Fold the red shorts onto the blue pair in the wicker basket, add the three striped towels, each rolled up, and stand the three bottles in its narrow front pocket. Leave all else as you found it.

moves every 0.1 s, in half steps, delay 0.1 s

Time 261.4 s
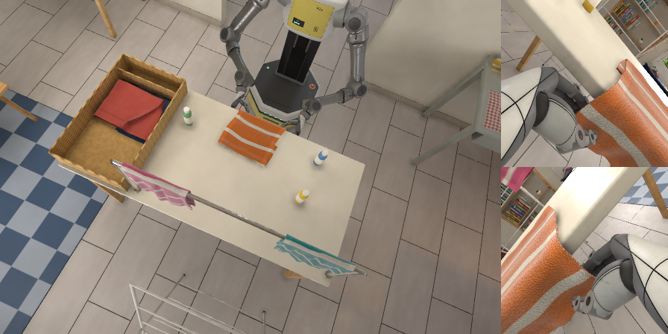C569 R531873461556526421417523449020t516533634i525568636m507569635r489570631e505864598 L583869439405526483477477595020t515469634i525432635m506433635r489434632e699863517

R499500504t501504500i500495500m500496500r500496500 L504500503t501496500i500505500m500505500r500506500
Rt501504500i500494500m500496500r500496500 Lt501496500i500505500m500505500r500506499
Rt501504500i500494500m500495500r500496500 L502498500t501496500i500505500m500505500r500506499
Rt501504500i500494500m500495500r500496500 Lt501496500i500505500m500505500r500506500
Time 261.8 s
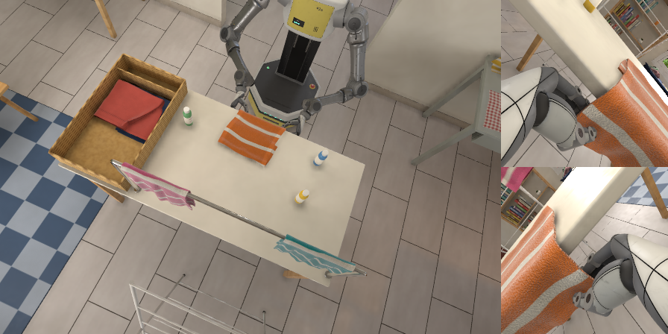C569 R531873461556526421417523449009t516538634i525561636m507564635r489565631e505864599 L583870439405526483477477595009t516464634i525438636m506439636r489442631e699863517

Rt501504500i500494500m500495500r500496500 Lt501496500i500506500m500506500
Rt501504500i500494499m500495500r500495500 Lt501496501i500506500m500506500r500504500
Rt501504500i499494498m500495500r500495500 Lt501496500i500506499m500506499
Rt501506500m500495500r500495500 Lt501493499i499506498m500505499
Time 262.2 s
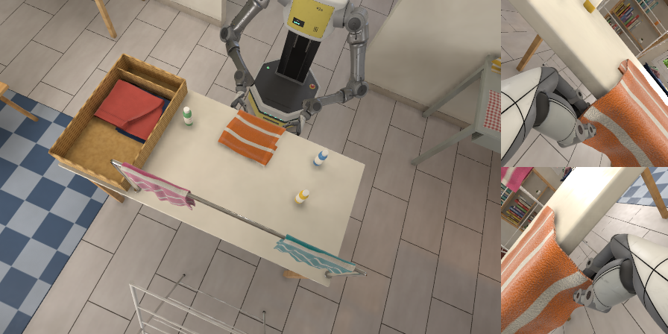C569 R531873461556526421417523449001t517540635i526556636m507558635r489560631e505864599 L583869439405526483477477595002t516462635i526444636m507445636r489447631e699863517

Rt500502500m500494500r500495500 Lt501495499i499503499m500503499
Rt501504499i499496499m500496499r500495500 Lt502483495i497509497m499506497
Rt502517494i498491497m499495497r500495500 Lt504471488i496515493m499510494
Rt504530488i496485494m499492495 Lt505463483i495520491m499513493
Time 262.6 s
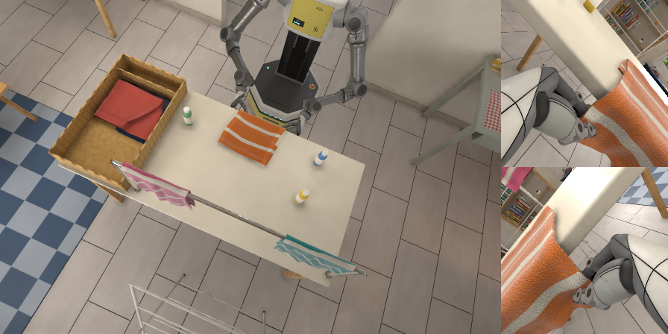C569 R531873461556526421417523449000t516539636i526555636m507555636r489553631e505864599 L583869439405526483477477595000t516461635i525446636m506445637r489448631e699863517

Rt505538482i494480491m499490494 Lt505464483
Rt505537483 Lt505464483
Rt505537483 Lt505464483i495519491
Rt505537483 Lt505464483
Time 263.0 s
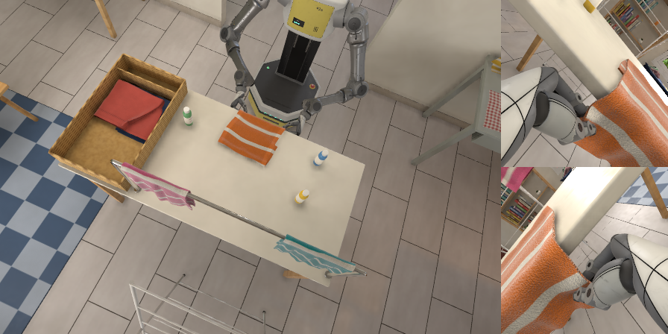C569 R531873461556526421417523449000t517541635i526553635m507555636r489551631e505864599 L583869439405526483477477595000t517460635i524447635m510445637r489448631e699863517

Rt505536482m499489494 Lt505464483
Rt505536483 Lt505464483
Rt505536483 Lt505463483
Rt505536483 Lt505463483
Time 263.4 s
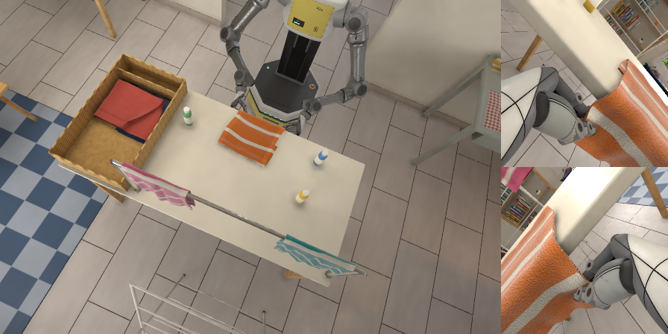C569 R531873461556526421417523449000t517542635i527553635m507555636r489551631e505864599 L583869439405526483477477595000t517460635i526447635m509445637r489448631e699863517

Rt505536482 Lt505463483
Rt505536482 Lt505463483m496514493
Rt505536483 Lt505463483
Rt505536483 L501498504t505463483
R506490515502496500500t505536483 L506492517500504498500t505463483
R512480532504492503500t505536483 L514484530501508496500t505463483
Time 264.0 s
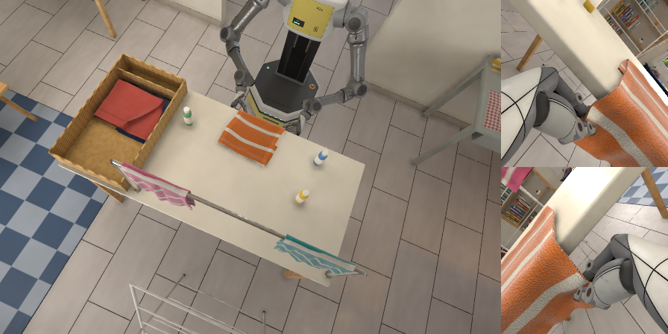C569 R531873461556526421417523449000t517542635i527553635m507555636r489551631e504864599 L583869440405526484478477595000t517460635i526447635m509445637r489448631e700862517

R518468545506488503500t505536483 L518472543501512494500t505463483
R519456549505484505500t505536483 L520462547501516492500t505463483e555450471
R513444536503484505500t505536483 L515448535499516494500t505463483e548446464
R507436519499488506500t505536483 L509440520496512497500t505463483e533452464
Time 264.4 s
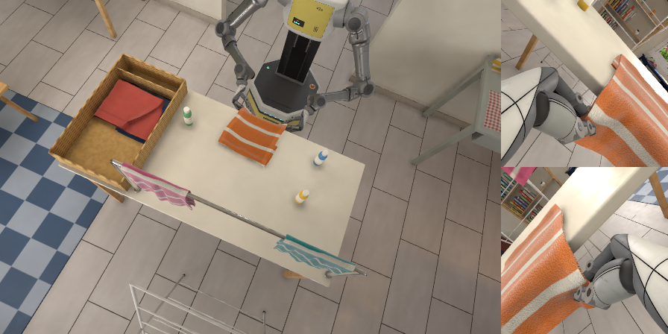C569 R534866471562530428422523442000t517542635i527553635m507555636r489551631e493855604 L587863449405530493485478596000t517460635i526447635m509445637r489448631e711854513

R505424511493488509500t505536483e453450491 L505428511490512501500t505463483e525454465
R503414507488486510500t505536483e455448490 L503420507484512500500t505463483e521452467
R501412506486486512500t505536483e461452490 L503416507480512499500t505463483
R501416506484488516500t505536483e467458491 L503420507478512499500t505463483
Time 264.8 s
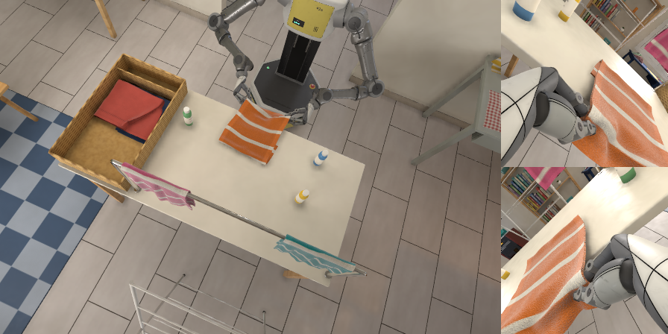C569 R535849473566531432426514434000t517542635i527553635m507555636r489551631e483845602 L588847451405531498493487599000t517460635i526447635m509445637r489448631e716844505

R501424504484488516500t505536483 L501430504478512501500t505463483
R500436502484490516500t505536483 L500440502478512501500t505463483
R500444500481490518500t505536483 L500448498476512501500t505463483
R500448498481488518500t505536483 L500452498473512502500t505463483
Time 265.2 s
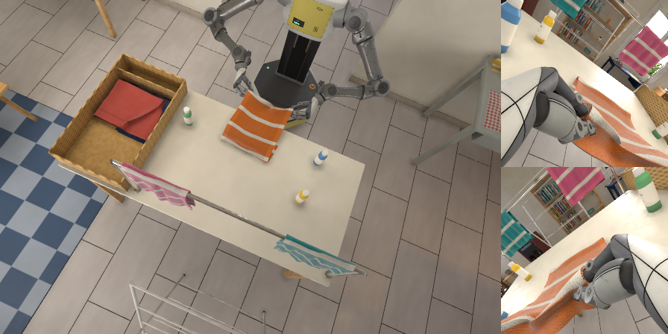C569 R535833474568531433431496428000t517542635i527553635m507555636r489551631e479838601 L588832452405531501502504600000t517460635i526447635m509445637r489448631e718838502

R498452498479488517500t505536483 L500456498471512502500t505463483
R496454497477488519500t505536483 L498458498469512502500t505464483
R496456497477488521500t505536483 L499458496469512502500t505464483
R497458495475488523500t505536483 L499460496467512501500t505464483
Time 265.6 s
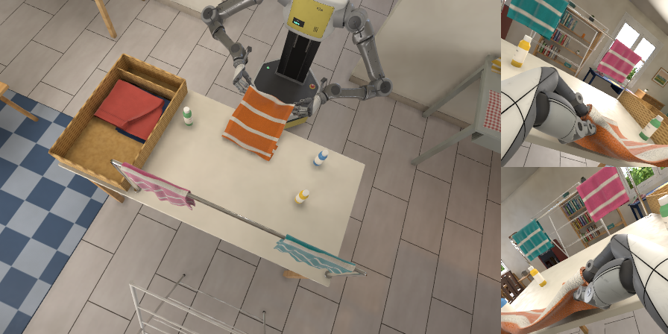C569 R535823473569531435440474424000t517543635i527553635m507555636r489551631e477836600 L588823451405531503511526596000t517460635i526447635m509445637r489448631e719836501

R499464496475488523500t505536483 L499462494465512503500t505464483
R499466496475488523500t505536483 L499466494465514503500t505464483
R499468496473486522500t505535483m499488494 L499470496465514503500t505464483
R497472495473486522500t505535483 L499472496465512503500t505464483
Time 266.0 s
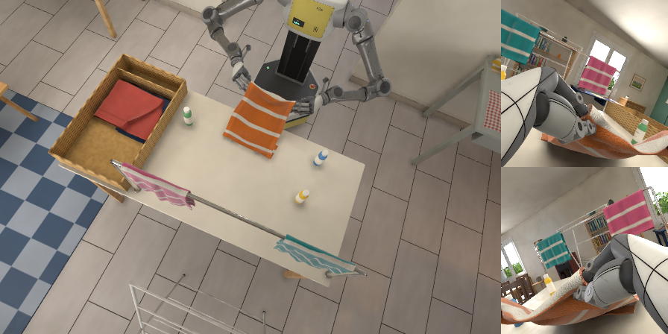C569 R535815471570531436454450426000t517543635i527553635m507556636r489551631e479838599 L587815449405531504520550584000t517460635i526447635m509445637r489448631e717838501

R497476495473488522500t505535483 L499476496465512503500t505464483
R498480498475490523500t505536483 L499480496465512503500t505464483
R498486498475490523500t505536483 L500484498467510501500t505464483
R498488498475488521500t505536483 L500488498467510501500t505464483
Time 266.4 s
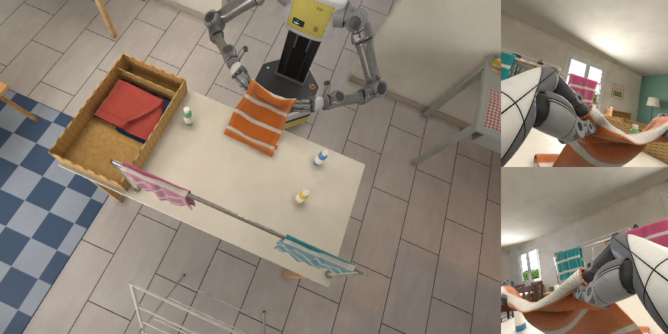C569 R534811470570531436472430435000t517543635i527553635m508555636r489551631e483842596 L587811448405531504526570566000t517460635i526447635m509445637r489448631e712842501

R500490500475488521500t505536483 L500490498467512503500t505464483
R500490500475490521500t505536483e526524475 L500490500467512503500t505464483e463526503
R498490498477490521500t505536483e524520473 L500490500469510502500t505464483
R498490498477490521500t505536482e520512471 L498492498469510502500t505464483
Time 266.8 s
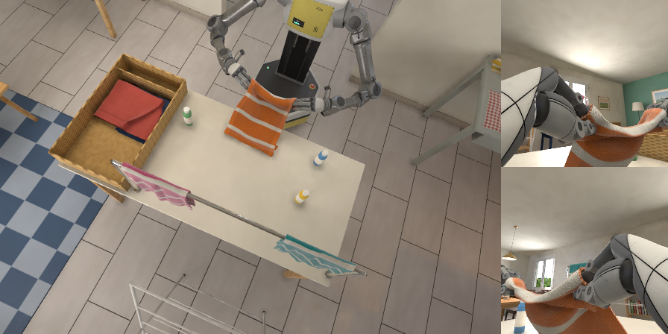C569 R534809469570531436489415448000t517543635i527553635m508556636r489551631e487847592 L587809448405531504529585544000t517460635i526447635m509445637r489448631e706847502

R500490500475488523500t505536482 L498492498467512501500t505464483
R500490500475488523500t505536482 L500490500467512501500t505464483
R500492500477490521500t505536483i493481491 L500492500467510501500t505464483
R500492500477490521500t505536482 L500492498467510501500t505464483
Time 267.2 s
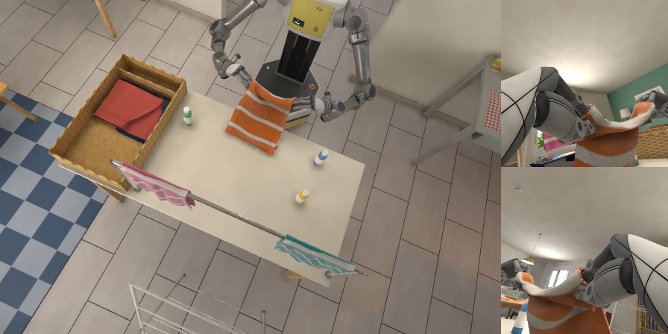C569 R533807469570531436508407465000t517543635i527553635m508556636r489551631e490848587 L586807447405531504531593520000t517459635i526447635m509445637r489448631e701847499

R500492500477488523500t505536483 L500492500467512501500t505464483
R498494498477488523500t505536482 L500494500467512501500t505464483
R498494498475490523500t505536482 L500492500467512501500t505464483
R500494500475490521500t505536482 L500494500467510501500t505464483
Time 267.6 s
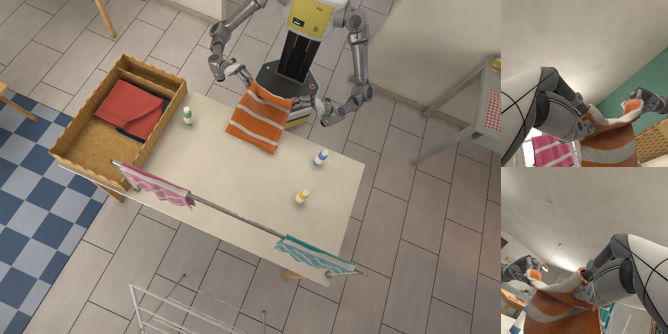C569 R533806468570531436527405483000t517543635i525554636m508556636r489551631e491846580 L586806446405531504530595493000t517459635i526447635m509445637r489448631e696845496

R500494502477488521500t505536482 L500494500467510501500t505464483
R500496500477488523500t505536482 L502496500467512501500t505464483
R500494500477490523500t505536482 L500494500467512501500t505464483
R500496500477490523500t505536482 L500496500467510501500t505464483
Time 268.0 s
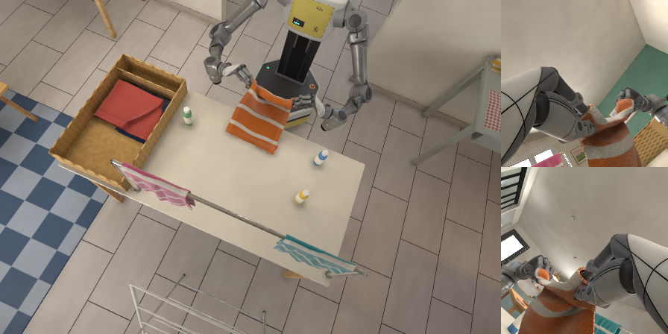C569 R533806468570530436543410504000t517543635i525554636m508556636r489551631e490842575 L586806446405530504527590467000t517459635i526447635m509445637r489448631e692842491

R500496502481490520500t505536482 L500496502474508500500t505464483
R502496502486492514500t505536482 L502498502480506499500t505464483
Rt505536482 Lt505464483
Rt505536482 L502498502496502499500t505464483
